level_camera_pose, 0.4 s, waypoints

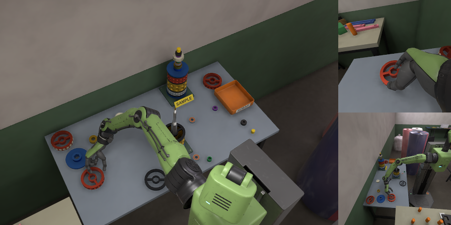R -313 1532 760, 19 78 -59, -98 9 -19, 30, tips 15 16 124, 15 78 125, 6 44 74, -10 40 66. Base. Camera 1590, 1 81 58, 100 -2 0
R422883440519578441402509481030t500500500i500500500m500500500r500500500 B500500500

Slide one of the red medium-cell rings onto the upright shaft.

R416887436510584446401502484031
